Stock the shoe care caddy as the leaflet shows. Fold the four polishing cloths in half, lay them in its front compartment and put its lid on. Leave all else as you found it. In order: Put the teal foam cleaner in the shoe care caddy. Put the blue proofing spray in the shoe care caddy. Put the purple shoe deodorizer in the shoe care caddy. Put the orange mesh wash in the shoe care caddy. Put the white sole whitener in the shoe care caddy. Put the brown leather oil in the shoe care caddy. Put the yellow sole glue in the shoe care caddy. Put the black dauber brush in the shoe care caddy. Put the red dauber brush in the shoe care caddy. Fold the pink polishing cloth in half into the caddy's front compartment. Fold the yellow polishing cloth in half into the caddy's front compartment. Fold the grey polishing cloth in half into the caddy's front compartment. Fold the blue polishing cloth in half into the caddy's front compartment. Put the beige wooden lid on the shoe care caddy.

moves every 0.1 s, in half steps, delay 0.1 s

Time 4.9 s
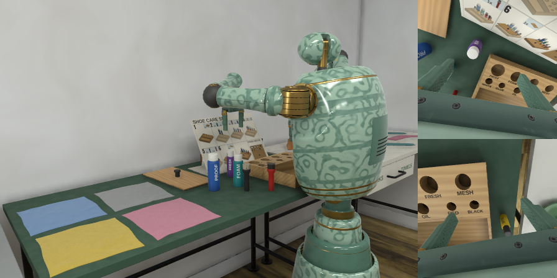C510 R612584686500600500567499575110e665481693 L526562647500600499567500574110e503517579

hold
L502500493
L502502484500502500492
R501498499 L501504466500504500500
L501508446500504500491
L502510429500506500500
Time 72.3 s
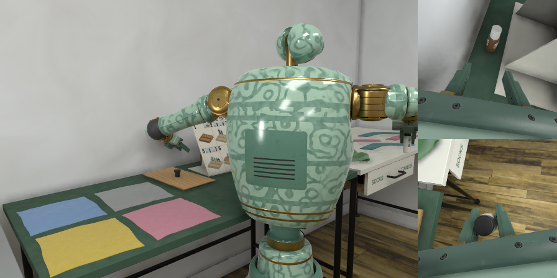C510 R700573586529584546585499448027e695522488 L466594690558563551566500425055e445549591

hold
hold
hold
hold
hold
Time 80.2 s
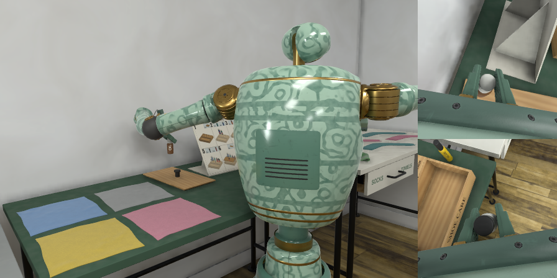C510 R647573602518584552595499468027e700520539 L450578666556565552568499427023e444546569

B516455564
B517452570
B518449575
B519446579
B520444582
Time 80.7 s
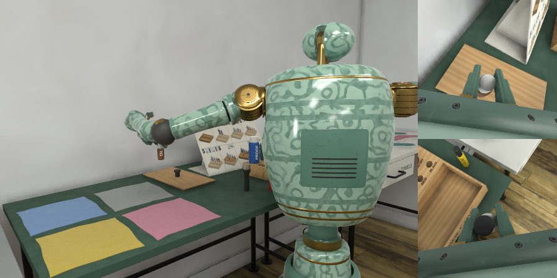C510 R648573619505584554600500492027e715520571 L442578634542565564584500445023e459546539

B521443583
B521442584
B521442584
B521443584
B520444582
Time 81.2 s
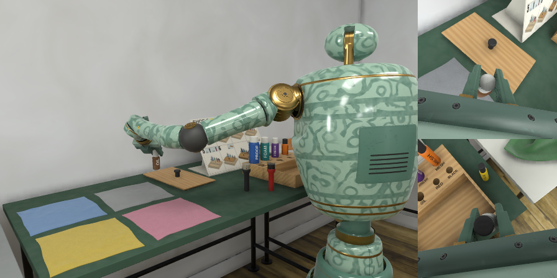C510 R644573641488584553597500522027e722520615 L443578593521565573596499473023e488546507

B519446579
B518449574
B517453569
B515456563
B513460557
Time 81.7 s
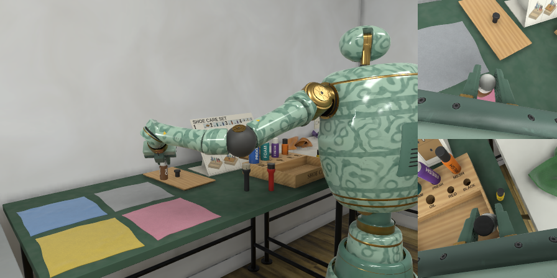C510 R634573659474584548587500549027e717520656 L455578556499565576600500501023e522546486

B512466550
B510471542
B507477534
B505482525
B503489516
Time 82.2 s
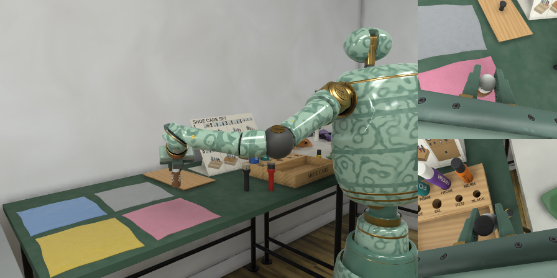C510 R626574668466584542578500563027e708520680 L467578536486565575598499519023e545546479

B502495507
hold
hold
hold
hold
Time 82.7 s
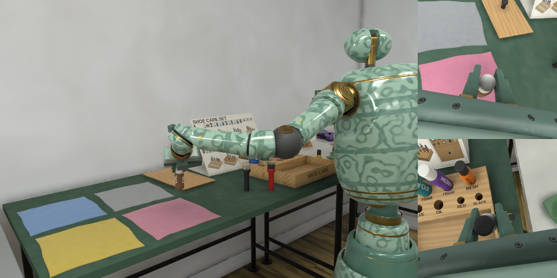C510 R624573670465584542576500565027e706520683 L469578533484565574598499522023e549546478

hold
hold
R493500496
R482502490
R465506481
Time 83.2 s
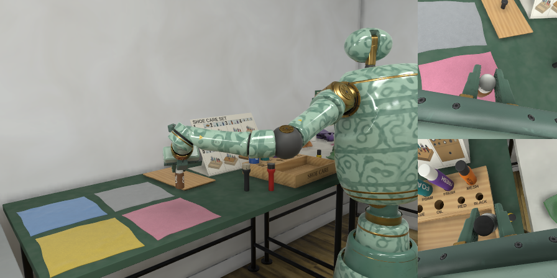C510 R623573669465584542576500565027e705520683 L470578533484565574598500522023e549546478

R450510473497500500500
R436512465
R427512459
R425512456499500501500
R425512456496500501500
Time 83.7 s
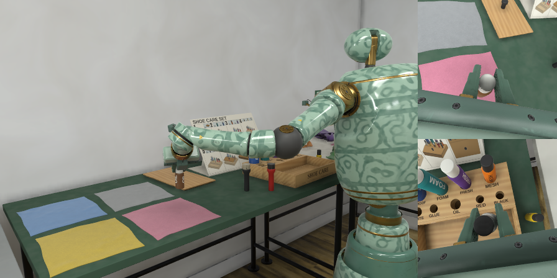C510 R608577661465584541576500565027e686520683 L469578533484565574598500522023e549546478

R426512457
R425512459
R425512459499500501500
R425512459496500501500
R423514460
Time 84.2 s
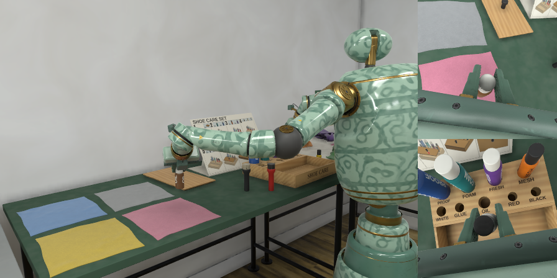C510 R588580650465585539576501565027e663522676 L469578533484565574598499522023e549546478

R423514463499500501500
R423514463
R423512463499500501500
R422514464
R424516467
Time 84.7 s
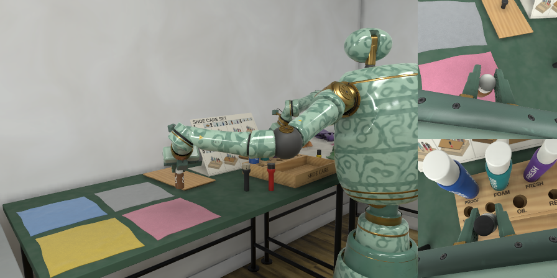C510 R567584640466586539577502564027e644526664 L469578533484565574598499522023e549546478

R436522473
R451526483
R472528494
R490522501
R498512504
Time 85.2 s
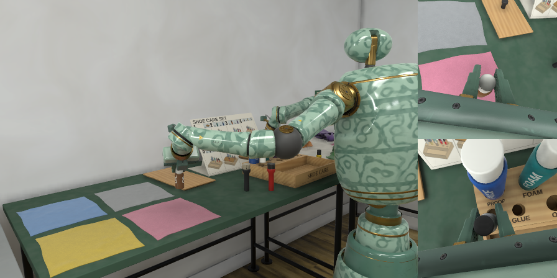C510 R554591635465585539576502565027e634533651 L469578533484565574598499522023e549546478

R500502503
hold
hold
R500500503
R498502507
R497504508
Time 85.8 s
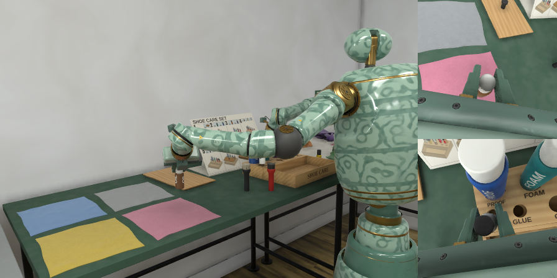C510 R554592636465585539576502565027e634533651 L469578533484565574598499522023e549546478

R498504507
R498504504
hold
hold
R501498499
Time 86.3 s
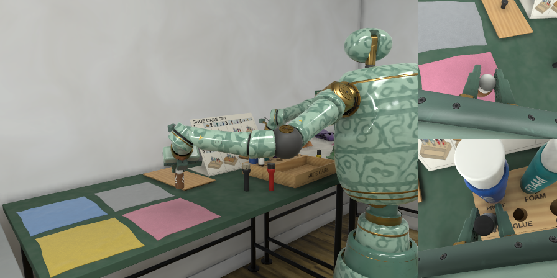C510 R553593637465585539576502565027e634534651 L469578533484565574598499522023e549546478

hold
R503498497
R503500497
R503504500
R503508500
R501508499
R500508500
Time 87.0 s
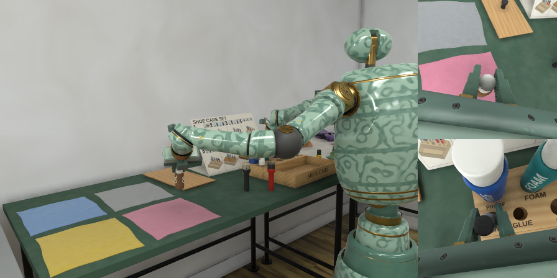C510 R553594637465585539576502565027e634535651 L469578533484565574598499522023e549546478

R501510499499500499500
R501496499500500500500
hold
hold
hold
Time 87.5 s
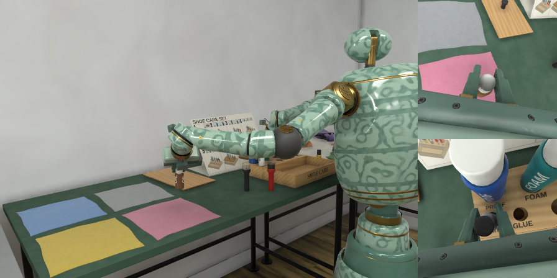C510 R553595637465585539576502565027e634535651 L469578533484565574598499521023e549546478

hold
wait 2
R500498500497500500500
R500500500
R500504500
R500508500
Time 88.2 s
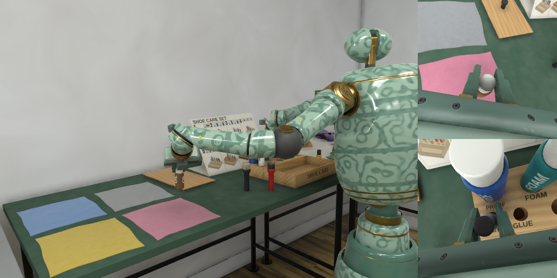C510 R553595637465586538576503565027e634535651 L469578533484565574598499522023e549546478

R500510500
R501510501
R503510500
R503510500
R500508500
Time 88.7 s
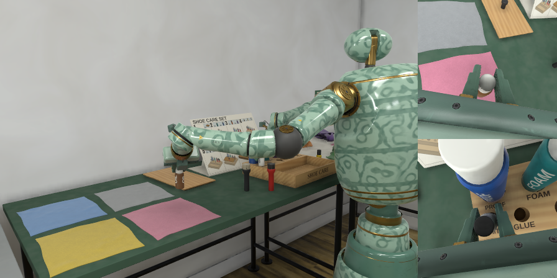C510 R553598637465586538576503565027e635537651 L469578533484565574598499522023e549546478

R500508500
R501508499
R501510499
R500510500
R500510500
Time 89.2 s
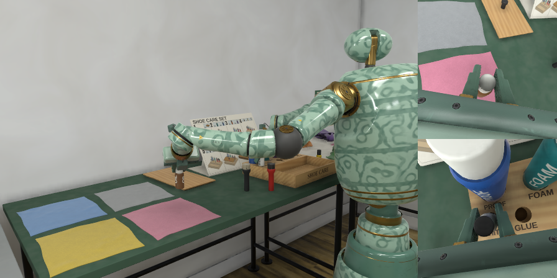C510 R553600637465586538576503565027e634538650 L469578533484565574598499522023e549546478

R501508499
R503508500
R500498500
hold
hold
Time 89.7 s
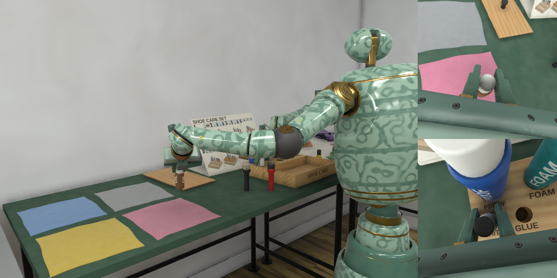C510 R553601637465585538576503565027e634539650 L469578533484565574598499522023e549546478

hold
hold
R503500500
R503500500500500500512
hold
hold
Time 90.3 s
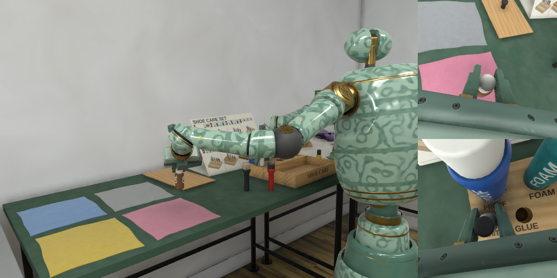C510 R553601637465586538576503565035e635539650 L469578533484565574598499522023e549546478

hold
hold
hold
hold
R504492496
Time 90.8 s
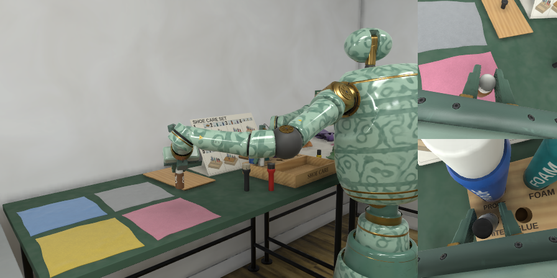C510 R553601637465586538576503565039e635539650 L469578533484565574598499522023e549546478

R509480492
R515464483
R520450478
R529436475
R540434478501500499500
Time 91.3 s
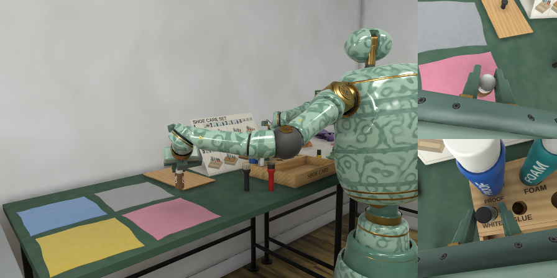C510 R556594634465586538576503565039e635535652 L469578533484565574598499521023e549546478

R555446494500500497500
R569464514496500496500
R577484531494500494500
R580496540495500491500
R580500543495500491500
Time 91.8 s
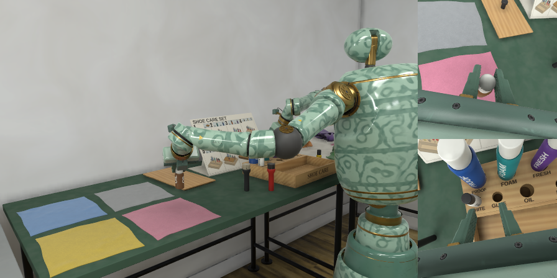C510 R571583634466587536576503565039e643526662 L469578533484565575598499521023e549546478

R580500543493502493500
R580502543493502493500
R580502543495500491500
R580502543495500491500
R580502543495500491500
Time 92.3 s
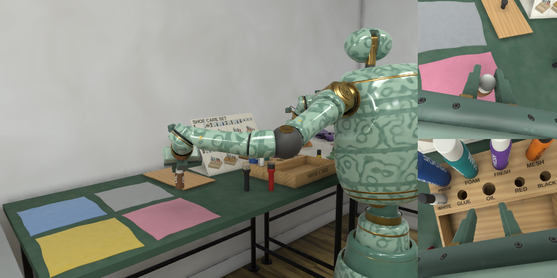C510 R591583645472591531576501565039e661525675 L469578533484565575598499521023e549546478

R580502543493500493500
R580502543493500493500
R580502543495502491500
R580502543495502491503
R580502543494500494500
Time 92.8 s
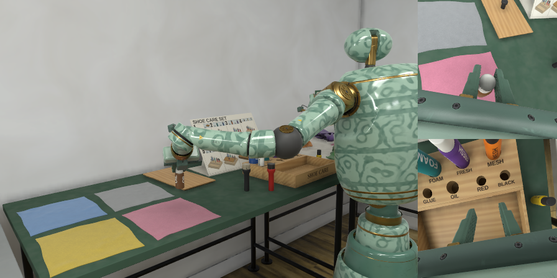C510 R614583657478594525576500564040e688524683 L469578533484565575598499521023e549546478

R580504543494500494500
R578510541496500493500
R573518538496500493500
R561530533
R547538527
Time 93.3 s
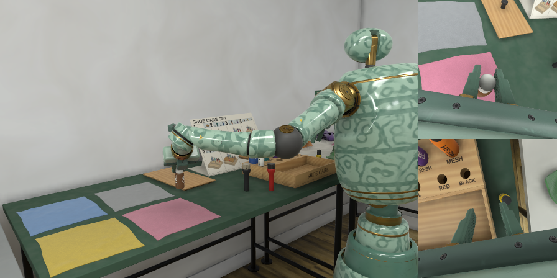C510 R633586668483596521576499565042e711526682 L469578533484565575598499521023e549546478

R531532518
R518520510
R508510503
hold
hold
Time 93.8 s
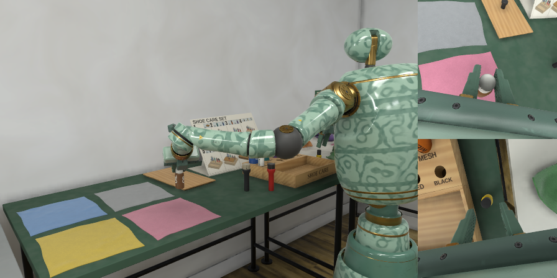C510 R639592671483596521576499565042e717529681 L469578533484565574598499522023e549546478

hold
R499504501
R497512503
R496524504
R494536508
R493544510
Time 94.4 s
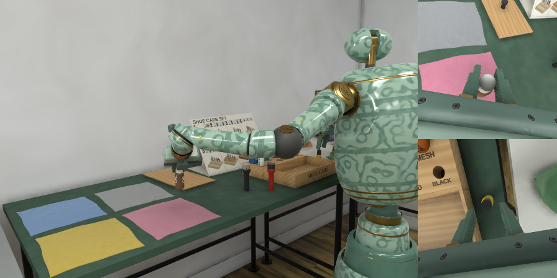C510 R639595672484596521576499565042e716531681 L469578533484565574598499522023e549546478

R490550510497500500497
R490548510
R493540510
R496528507
R497516503
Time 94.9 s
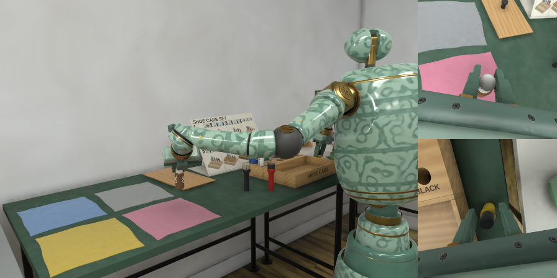C510 R636607675484597520576499565039e713537681 L469578533484565574598499522023e549546478

R499506501
hold
hold
hold
R501500499500500500495
hold
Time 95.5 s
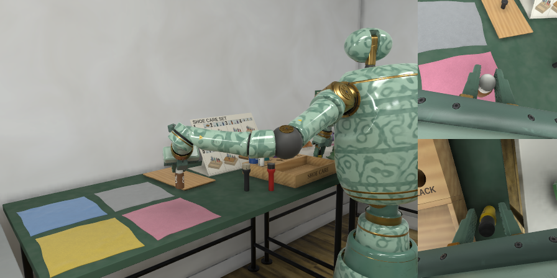C510 R636610675484597520576500565039e713538681 L469578533484565574598499522023e549546478

R500500500500500500495
R500498500
R500498500500500500495
hold
R500500500500500500495
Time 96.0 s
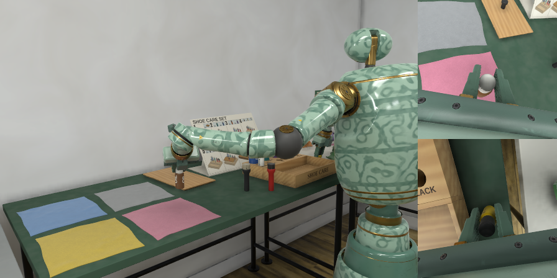C510 R636610675484597520576499565025e713538681 L469578533484565574598499522023e549546478

hold
hold
hold
R501500499500500500495
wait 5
R501502499
hold
hold
R501492499
R501482499
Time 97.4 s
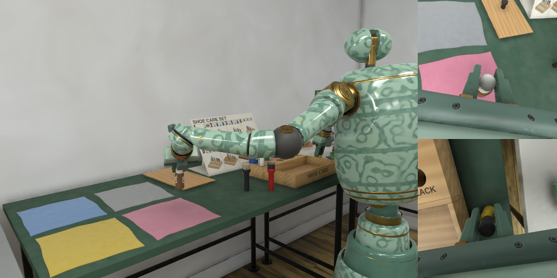C510 R636610675484597520576499565024e713538681 L469578533484565574598499522023e549546478

R500460500
R500440500
R497426497
R490422493
R472430482
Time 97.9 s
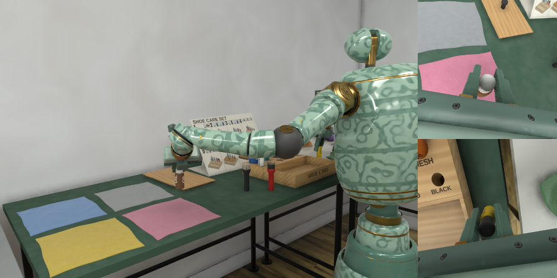C510 R635594674484597520576500565024e713530682 L470578533484565574598500522023e549546478

R451444472
R436466465
R429484460
R426496454
R426498454
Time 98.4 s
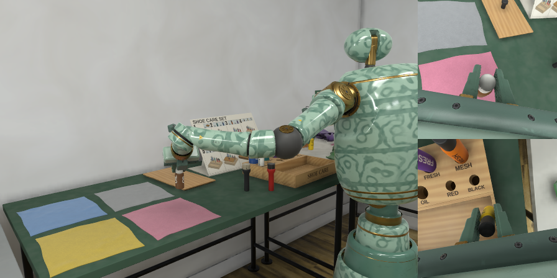C510 R621586666484597520576499564024e698526684 L469578533484565574598499522023e549546478

R425498456
R425498456
R427498456
R426498457
R425498459499500501500
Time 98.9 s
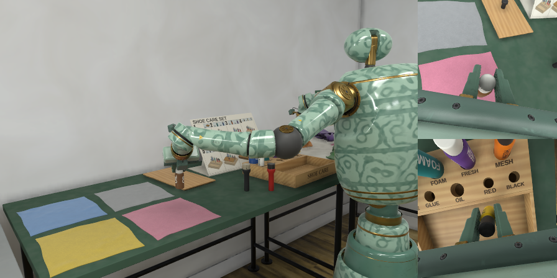C510 R601586655485597520577499564024e674524680 L469578533484565574598499522023e549546478

R423500463
R422504467
R420506474e434518460
R417508480
R418510484
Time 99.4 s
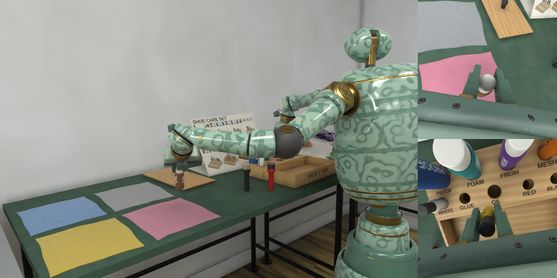C510 R580587646485597520577499564024e653526671 L469578533484565574598500522023e549545478

R431520489
R448526495
R470526501499500501500
R489522505
R498512504
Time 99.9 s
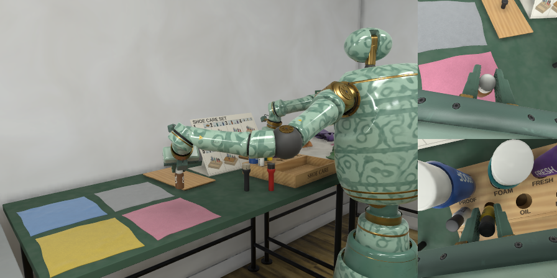C510 R566592644484597520577499564024e641531660 L469578533484565574598499522023e549545478

hold
R501500501
hold
hold
hold
hold
R501498501
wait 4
R503500500
R503504500
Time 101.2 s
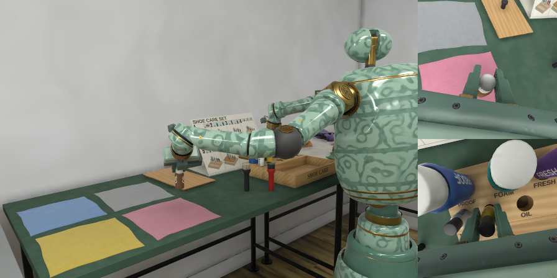C510 R566593645484597520577499564024e641532660 L469578533484565574598499522023e549545478

R501508501
R500510500
R501512499
R501512499
R501510499
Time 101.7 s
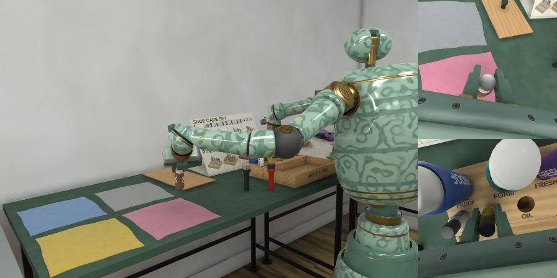C510 R566596645484597520577499564024e641534660 L469578533484565574598499522023e549545478

R500510500
R500510500
R503510500
R503510500
R500512500
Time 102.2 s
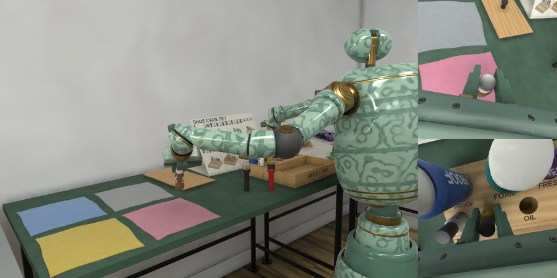C510 R566599645484597520577499564024e641535659 L469578533484565574598499522023e549545478

R500512500
R501510499
R501510499
R500510500
R501510501
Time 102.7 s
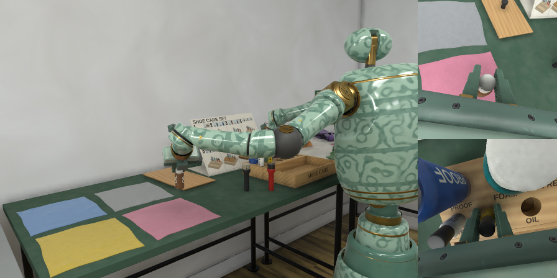C510 R566602645484597520576499564024e641537659 L469578533484565574598499522023e549545478

R500500500
hold
hold
hold
hold
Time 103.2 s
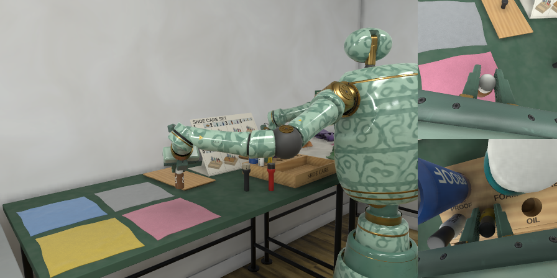C510 R566602645484597520576499564024e641537659 L469578533484565574598499522023e549546478

hold
R501498501500500500511
hold
hold
hold
R501500499
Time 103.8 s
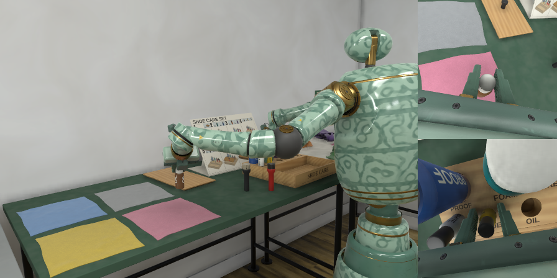C510 R566602645484597520576499564035e641537659 L469578533484565574598499522023e549545478

hold
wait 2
R501490499
R504478496
R509458492
R510442488
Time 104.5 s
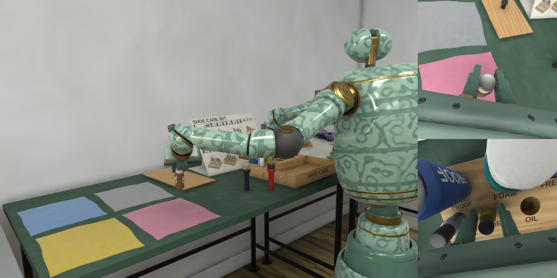C510 R566600645484597520577499564035e642536659 L469578533484565574598499522023e549545478

R513426485
R519418485500498500500
R536422494499494499500
R552436508499490496500
R567458524497486494500
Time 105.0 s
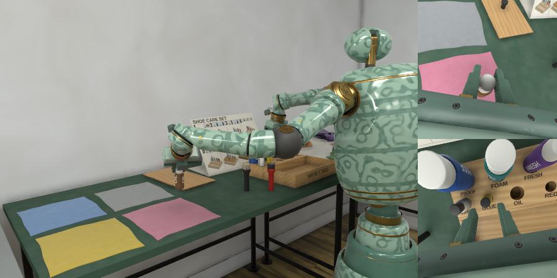C510 R571582642483597519575500566035e644524664 L469578533484565575598499521023e549545478

R577474537494482494503
R581484541494482494500
R581486541496482493500
R583486540495480491500
R583486540495480491500
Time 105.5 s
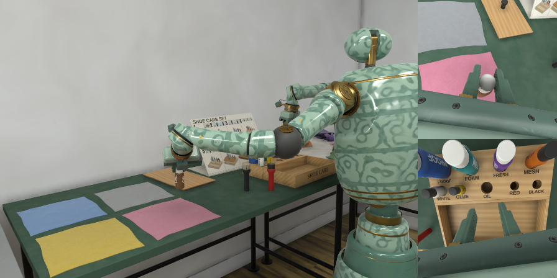C510 R592574651486598513564499577038e666520678 L469578533484565575598499521023e549545478

R582488543496482493500e586506529
R582488543496482493503
R581490541495480491500
R581490541496478493500
R581494544496478493500
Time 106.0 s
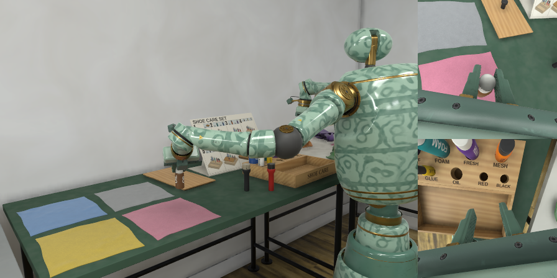C510 R613571662490599506549500587041e688520683 L469578533484565575598499521023e549545478

R582500546497476494500
R581506547499474493500
R580508549500472494500
R578508547500472494500
R578510547500472494503
